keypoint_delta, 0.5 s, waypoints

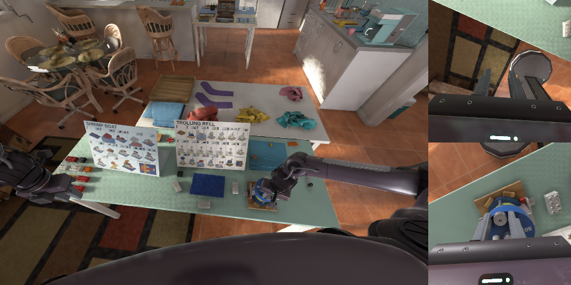R 257 723 231, 0 100 0, -91 0 42, 31. L -491 532 171, 0 100 0, 98 0 19, 31. Base. Camera 855, 0 79 61, 100 0 0

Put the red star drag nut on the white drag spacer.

R500450500530500495470500506 L500500501499501499499500499 B500500500
